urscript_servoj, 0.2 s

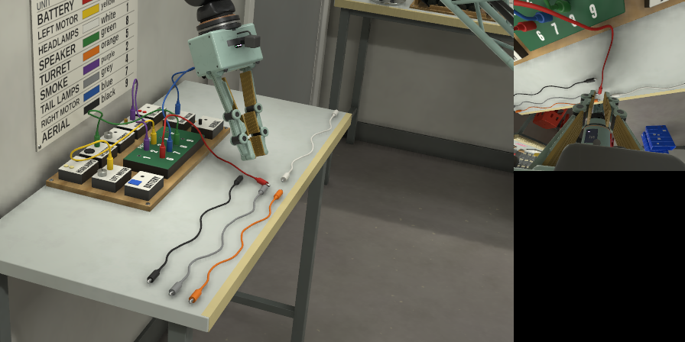R joints 23 57 66 1 86 2, 794 -318 853, -43 21 -88, -43 -90 0, 23. Torso joints 25. Camera 310 1178 1577, 27 -86 -44, -94 -34 8
servoj([0.4033, 0.9961, 1.1491, 0.0225, 1.4934, 0.0338])
rq_move(222)
set_torso([0.025])

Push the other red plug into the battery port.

servoj([0.4082, 1.1098, 1.0026, 0.0312, 1.7096, 0.0398])
